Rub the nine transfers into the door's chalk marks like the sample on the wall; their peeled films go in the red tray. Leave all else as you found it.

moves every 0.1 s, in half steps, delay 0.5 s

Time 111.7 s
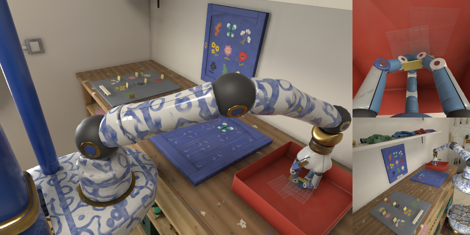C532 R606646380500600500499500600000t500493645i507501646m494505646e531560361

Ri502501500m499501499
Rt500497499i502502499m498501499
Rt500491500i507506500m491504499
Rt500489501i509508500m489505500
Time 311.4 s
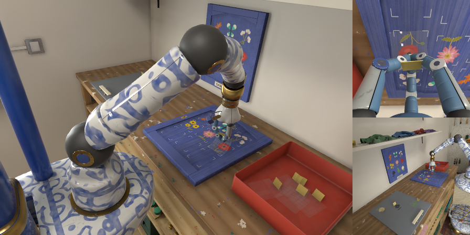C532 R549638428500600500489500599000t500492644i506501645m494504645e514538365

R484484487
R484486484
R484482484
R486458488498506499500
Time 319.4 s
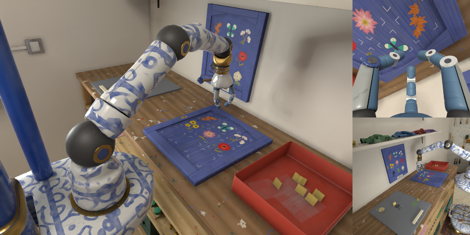C532 R546625481513599502563490577028t500478647i518511646m481511646e491545415

R470498518506508501500
R487500507
hold
hold
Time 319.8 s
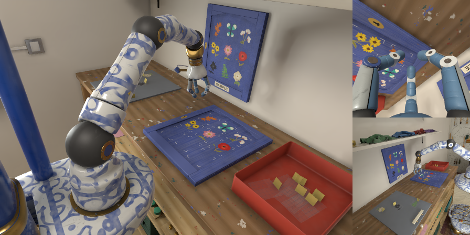C532 R525621496517598509577481561028t500478647i518511646m481511646e476542420

hold
B500501500
B500504500
B500510500
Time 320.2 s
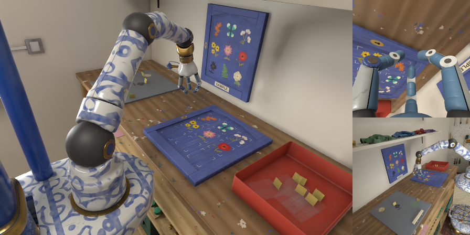C532 R519620499517598512580479556028t500478647i518511646m481511646e474541420

B500516500
B500521501
B500526501
B500531501
B500536500
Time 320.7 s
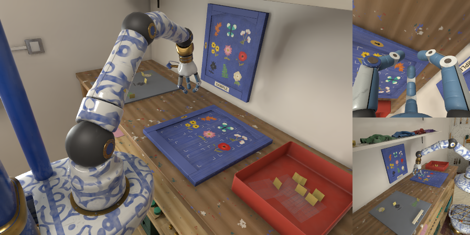C532 R518620500517598512580479557028t500478647i518511646m481511646e473541422

B500540501
B500543501
B500546501
B500549501
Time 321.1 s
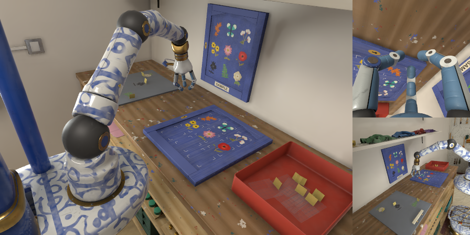C532 R511620511517598512580479557028t500478647i518511646m481511646e467541430

B500552501
B499551501
B499552501
B500554501
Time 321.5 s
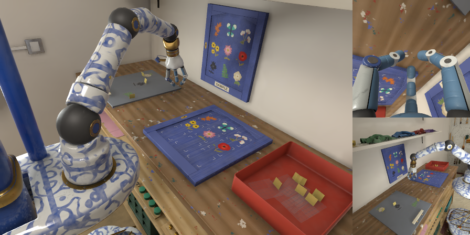C532 R501623527517598511579480557028t500478647i518511646m481511646e456540444

B500554501
B500552501
B500550502
R507504499 B499548502
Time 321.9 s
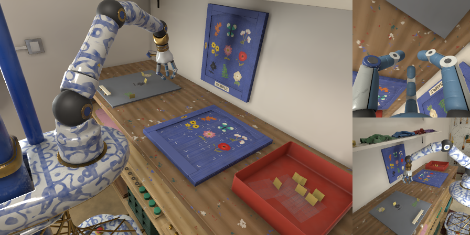C532 R487621545517598512579479557028t500478647i519511646m481511646e443535457

B499544503
B502542499
R502500501 B501539501
B499535501
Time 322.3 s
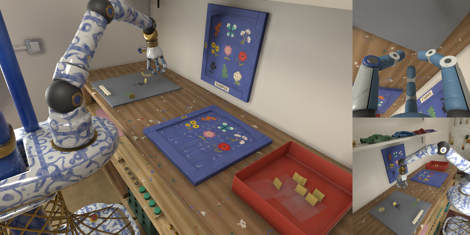C532 R468617559519597514578477558028t500478647i519511646m481511646e431537477

B499530500
B500525500
B500519501
B500514501
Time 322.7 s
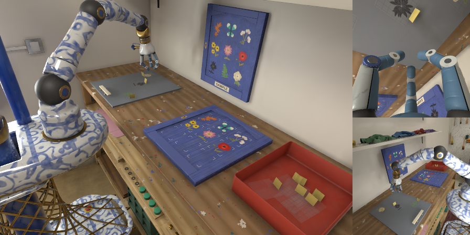C532 R463620574517598512579479558028t500478647i519511646m481511646e423540493

B500508500
hold
hold
hold
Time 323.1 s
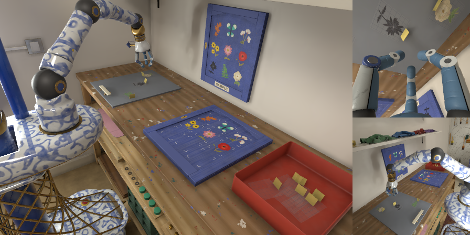C532 R457620583517598512579479558028t500478647i519511646m481511646e416541502

hold
hold
R508532498500504500500t500501500i500499500
R512564495500510500500t500502499i497498499m503499499
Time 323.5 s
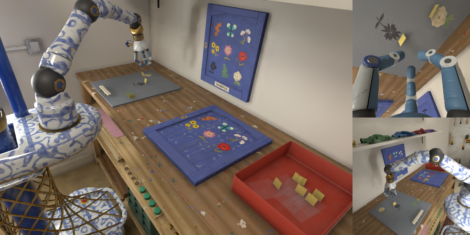C532 R456620585517598512579479558028t500478647i519511646m481511646e415541504

R514580496500512500500t500508497i490494496m510494496
R514578496500512500500t500502499i498499499m502499499
R512570495500508500500t500507497i492495496m508495496
R507562495502506501500t500497502i504503502m496502502
R504550497
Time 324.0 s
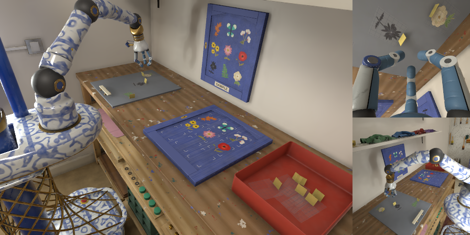C532 R456624584518598512580479556027t500479647i519511646m481511646e415542505

R501542498m495503503
R501526498
hold
R503504499
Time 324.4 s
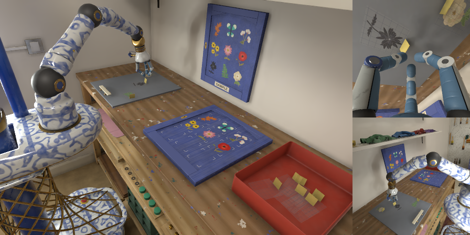C532 R458639584519598511584479551013t500485644i512507644m488507643e417547508

hold
R503504499t500503500i499499500m502499500
R499504497t500505500i497498500m504498500
R496504498499498502500t500505500
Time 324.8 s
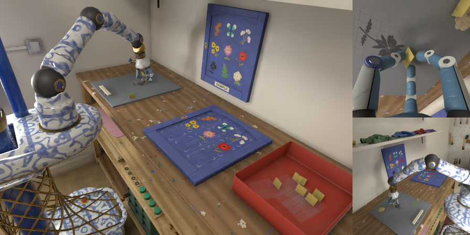C532 R458645583519598511584478550023t500481647i516510646m483510646e417549509

R498504499t500505500i497498500m504498500
Rt500505500i497498500m504498500
Rt500505500i497498500m504498500
Rt500505500i497498500m504498500
Rt500505500i496498500m504497500
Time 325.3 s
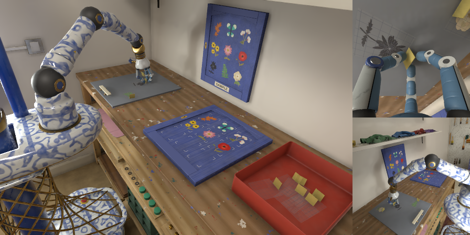C532 R457646583518598511584478550018t500484647i515509646m485509646e417549509

Rt500500499i496498500m504497500
Rt500499499i496497500m505496499
R503504499i495496500m506496499
Ri495496500
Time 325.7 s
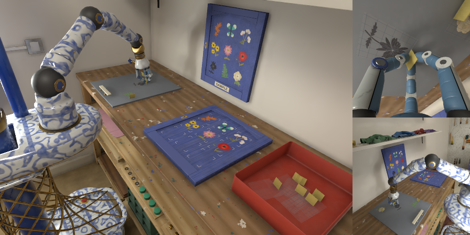C532 R457646583518598511584479550009t500490647i512507646m489507647e417549509

Ri498498499m502498499
R504504500t500505498i494496496m506496496
R507504499t500507497i493496494m508495494
Rt500507497i492496495m508495495
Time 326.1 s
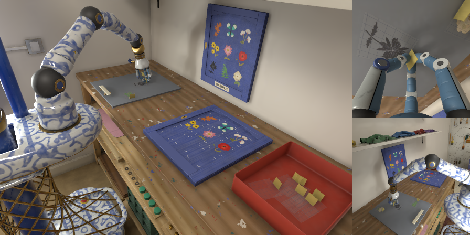C532 R457646583518598511584479550004t500489647i509506647m493505647e417549509

hold
hold
R503478499
R503454499
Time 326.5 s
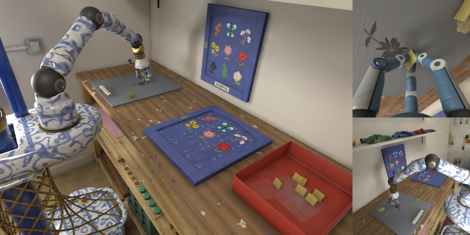C532 R457646583518598511584479550001t500489647i507504647m494503647e417549509

R502438496
R504442489498498499500
R509456459i493496496
R513476427500496500500
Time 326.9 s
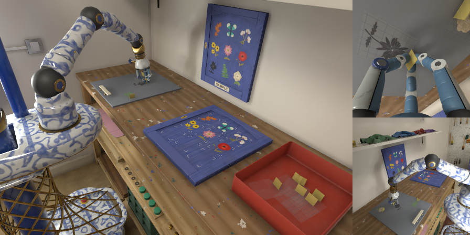C532 R457642583518598511584479550000t500490646i507504647m495504647e417548509

R514490407500496500500
R513498402500496500500
R514502400499496502500
R515502399499496502500
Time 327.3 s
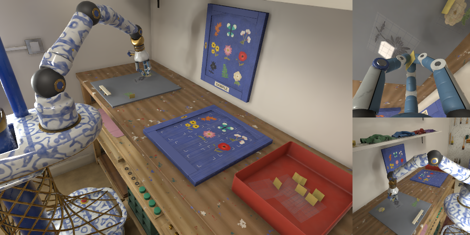C532 R457632579518598511583479551000t500490646i507504647m495503647e415541504

R514500400497496501500
R514500400497496501500
R515502401497496501500
R514502407497496501500
